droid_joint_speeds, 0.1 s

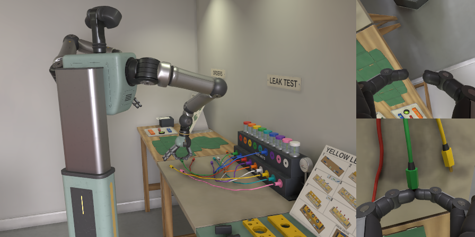R joints 67 53 -102 105 -61 -11 17, 404 -248 26, -9 14 -99, -50 85 16, 0, tips 0 -10 127, 23 95 135, 0 5 129, -23 95 135. L joints 122 30 -114 123 -69 19 96, 433 120 318, 0 0 -100, -10 100 0, 20, tips 0 20 129, 23 -103 129, 0 -18 131, -23 -102 129. Torso joints 838. Base. Camera -1258 -883 628, 91 35 -20, 35 -94 -4

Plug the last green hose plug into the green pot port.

[-0.12, -0.11, -0.02, -0.21, 0.13, -0.02, -0.12, 1.00, 0.000, 0.000, 0.000, 0.000, -0.028, 0.013, 0.000, 0.000, 0.000, 0.000, -0.028, 0.013, 0.00, 0.00, 0.00, 0.01, 0.00, 0.00, 0.01, 0.84, 0.000, 0.000, 0.000, 0.000, 0.000, 0.000, 0.000, 0.000, 0.000, 0.000, 0.000, 0.000, 0.000, 0.000, 0.000, 0.00]
